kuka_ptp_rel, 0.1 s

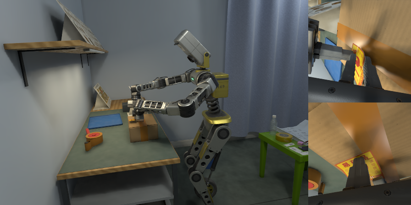R joints 80 1 -81 56 88 -72 148, 537 94 120, 4 38 -92, -100 10 -1, 0. L joints 60 51 -65 87 116 -59 -152, 511 146 132, 13 -78 -62, -10 61 -79, 16. Torso joints 407. Base. Camera 380 1483 556, 2 -97 -23, -100 0 -6

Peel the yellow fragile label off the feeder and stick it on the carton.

L: PTP_REL {A1 -0.10, A2 0.37, A3 0.24, A4 -0.03, A5 0.27, A6 -0.32, A7 -0.33}
